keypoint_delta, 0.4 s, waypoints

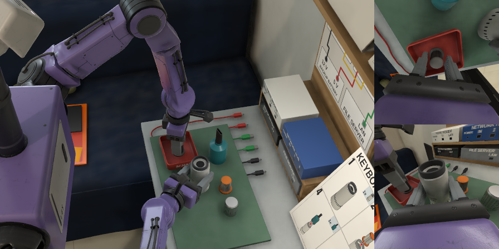R 48 1239 913, 55 19 81, 83 0 -56, 55. L -16 1264 1036, 0 100 0, -23 0 -97, 44. Camera 1314, 1 75 66, 100 -1 0

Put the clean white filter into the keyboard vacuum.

R500500500508500495492500506 L500489499499500495502500507
